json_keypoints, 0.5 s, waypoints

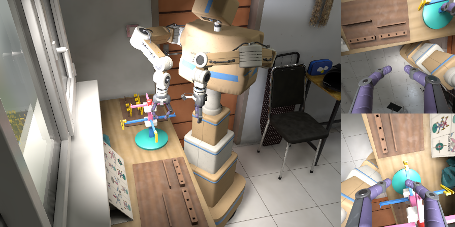R 374 -100 272, 4 -1 -100, 61 -79 3, 30, tips 0 -23 146, 0 23 146. L 356 121 349, 0 -1 -100, -72 -70 0, 27, tips 0 22 146, 0 -22 147. Base. Camera 1355 735 1177, -65 -51 -57, -62 79 -1
{"right": {"points": [369.5, -99.7, 391.6, 358.9, -80.8, 271.0, 389.4, -120.1, 272.4], "thumb": [0.0, -23.2, 146.1], "index": [0.0, 23.1, 146.3]}, "left": {"points": [355.8, 121.5, 469.4, 339.2, 104.3, 349.4, 373.1, 137.1, 349.3], "thumb": [0.0, 21.8, 146.0], "index": [0.0, -22.0, 147.0]}, "base": [0.0, 0.0, 0.000]}

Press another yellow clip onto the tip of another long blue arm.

{"right": {"points": [306.8, -119.2, 419.9, 291.9, -99.8, 299.8, 322.6, -139.4, 300.0], "thumb": [0.0, -23.7, 146.1]}, "left": {"points": [355.4, 120.5, 469.5, 338.8, 103.4, 349.5, 373.0, 136.4, 349.5], "thumb": [0.0, 22.3, 145.7], "index": [0.0, -21.9, 147.0]}, "base": [0.0, 0.1, 0.001]}
